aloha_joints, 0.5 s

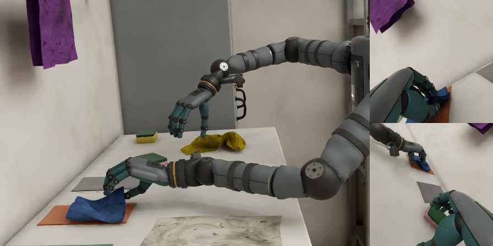R joints 103 58 -110 89 118 -35 -32, 545 -190 94, 18 12 -98, 66 73 21, 81, tips 15 -1 124, 21 94 126, 4 95 125, -12 95 122, -27 94 107. L joints 42 22 -47 70 139 33 -92, 690 141 37, 77 -1 -64, -64 -7 -77, 16, tips 15 -31 124, 22 -61 126, 4 -63 126, -14 -65 123, -29 -66 111. Torso joints 712. Camera 380 1201 401, 13 -97 -19, -99 -11 -8
[0.741, 0.380, -0.818, 1.230, 2.427, 0.577, -1.613, 0.16, 0.015, -0.031, 0.124, 0.022, -0.061, 0.126, 0.004, -0.063, 0.126, -0.014, -0.065, 0.123, -0.029, -0.066, 0.111, 1.793, 1.010, -1.914, 1.545, 2.059, -0.610, -0.556, 0.84, 0.015, -0.001, 0.124, 0.021, 0.094, 0.126, 0.004, 0.095, 0.125, -0.012, 0.095, 0.122, -0.027, 0.094, 0.107, 0.712]

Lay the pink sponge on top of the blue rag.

[0.730, 0.398, -0.824, 1.286, 2.459, 0.608, -1.641, 0.38, 0.015, -0.020, 0.124, 0.021, -0.072, 0.125, 0.004, -0.072, 0.125, -0.012, -0.073, 0.122, -0.027, -0.075, 0.110, 1.793, 1.010, -1.915, 1.546, 2.058, -0.610, -0.555, 0.84, 0.015, -0.001, 0.124, 0.021, 0.094, 0.126, 0.004, 0.095, 0.125, -0.012, 0.096, 0.122, -0.028, 0.096, 0.106, 0.712]
